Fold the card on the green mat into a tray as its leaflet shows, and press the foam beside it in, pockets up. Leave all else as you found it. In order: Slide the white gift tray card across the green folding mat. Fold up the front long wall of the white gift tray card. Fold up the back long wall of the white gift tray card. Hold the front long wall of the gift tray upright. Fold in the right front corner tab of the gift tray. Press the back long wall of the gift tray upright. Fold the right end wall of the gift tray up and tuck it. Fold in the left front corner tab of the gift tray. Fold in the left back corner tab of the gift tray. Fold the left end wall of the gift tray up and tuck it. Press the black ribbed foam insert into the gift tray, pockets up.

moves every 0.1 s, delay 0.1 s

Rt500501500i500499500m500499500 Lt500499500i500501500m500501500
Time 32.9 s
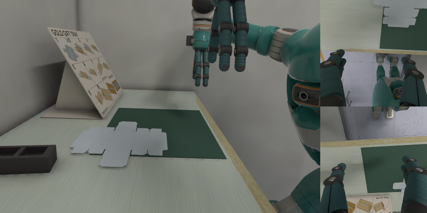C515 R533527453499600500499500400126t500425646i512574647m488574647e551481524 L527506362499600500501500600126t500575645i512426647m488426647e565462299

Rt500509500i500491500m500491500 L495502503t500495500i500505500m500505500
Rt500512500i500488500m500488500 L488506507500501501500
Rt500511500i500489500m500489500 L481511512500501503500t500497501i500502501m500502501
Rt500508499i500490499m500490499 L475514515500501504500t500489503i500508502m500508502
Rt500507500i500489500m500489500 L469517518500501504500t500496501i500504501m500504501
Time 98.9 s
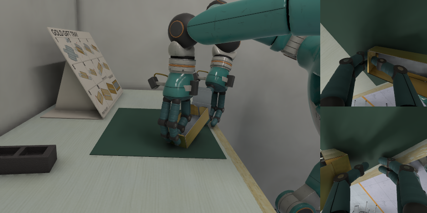C515 R535551417478593470555538574021t500480646i512519646m488519646e555471505 L511552386496600495559507580000t500502640i512490647m488490648e577485351

L501501502490500507500
L501501502489500509500
L501501502489500509500
L501501501489500509500
L501502501491500507500
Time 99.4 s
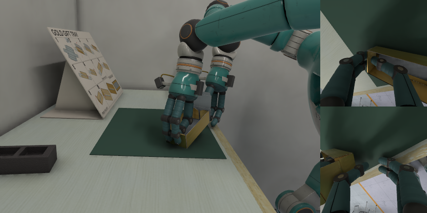C515 R536551418478593470555538574021t500480646i512519646m488519646e555471505 L511552386483596477557528577000t500502640i512490647m488490648e577481353

L501502501494500505500
L500501500496500503500
L500501499497500502500
hold
L500501500
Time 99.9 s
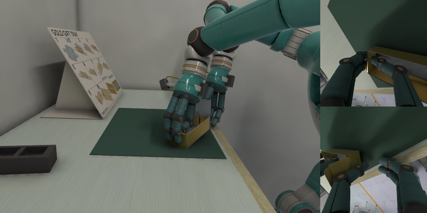C515 R535551417478593470555538574021t500480646i512519646m488519646e555471505 L511552386475591466554542573000t500501640i512490647m488490648e577479356

hold
hold
L499501500499500499500t500494497i500510496m500510496
L499501500499499498500t500501500i500501500m500501500
L500501500500500500500t500502500i500499500m500499500
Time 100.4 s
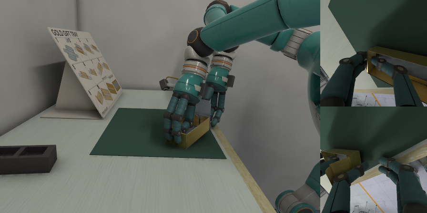C515 R536551417478593470555538574021t500480646i512519646m488519646e555471505 L511552386476591465554542573000t500502640i512489648m488490648e577479357

L500501500502501502500t500503500i500497499m500498499
L500501499501500501500i500498499
L500501499500500499500
L499500500504500496500
L499499499508500494500
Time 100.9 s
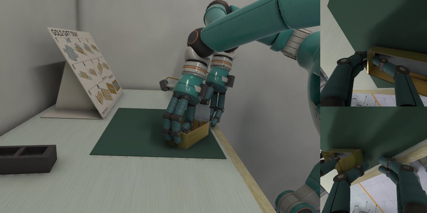C515 R535551417478593470555538574021t500480646i512519646m488519646e555471505 L511553386476591467554541573001t500505640i512486647m488487647e577479356

R500500500 L498499497511500492500
L498499498513500491500
L498499498513500490500
L499499498511500491500
L499500499508500494500
